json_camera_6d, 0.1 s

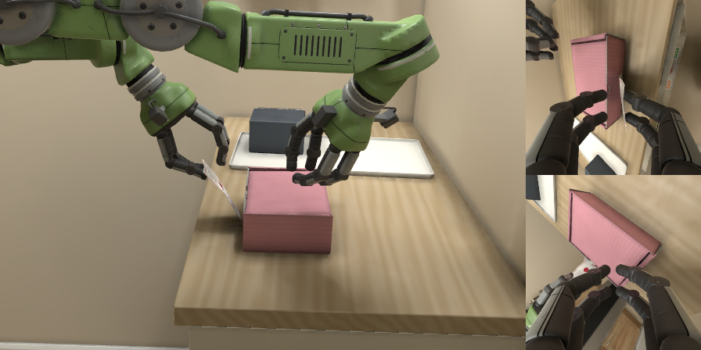R 65 -8 1067, -45 61 65, 37 79 -49, 7, tips 18 -11 146, 18 12 147, -18 11 147, -18 -11 146. L -83 -22 1160, 61 75 26, -79 58 21, 20, tips 18 20 145, 18 -17 145, -18 -16 145, -18 25 145. Base. Camera 481, 3 -94 -34
{"right": {"position": [0.065, -0.008, 1.067], "rotation": [0.811, -0.019, 0.585, 0.371, 0.789, -0.489], "gripper": 0.007, "thumb": [0.018, -0.011, 0.146], "index": [0.018, 0.012, 0.147], "middle": [-0.018, 0.011, 0.147], "ring": [-0.018, -0.011, 0.146]}, "left": {"position": [-0.083, -0.022, 1.160], "rotation": [-0.009, 0.334, -0.942, -0.790, 0.575, 0.212], "gripper": 0.020, "thumb": [0.018, 0.020, 0.145], "index": [0.018, -0.017, 0.145], "middle": [-0.018, -0.016, 0.145], "ring": [-0.018, 0.025, 0.145]}, "base": [0.000, 0.000, 0.000]}

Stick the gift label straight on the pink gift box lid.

{"right": {"position": [0.065, -0.008, 1.067], "rotation": [0.811, -0.019, 0.585, 0.372, 0.789, -0.489], "gripper": 0.006, "thumb": [0.018, -0.011, 0.146], "index": [0.018, 0.011, 0.147], "middle": [-0.018, 0.012, 0.147], "ring": [-0.018, -0.011, 0.146]}, "left": {"position": [-0.086, -0.020, 1.161], "rotation": [-0.009, 0.335, -0.942, -0.798, 0.566, 0.209], "gripper": 0.016, "thumb": [0.018, 0.018, 0.145], "index": [0.018, -0.014, 0.145], "middle": [-0.018, -0.013, 0.145], "ring": [-0.018, 0.023, 0.145]}, "base": [0.000, 0.000, 0.000]}
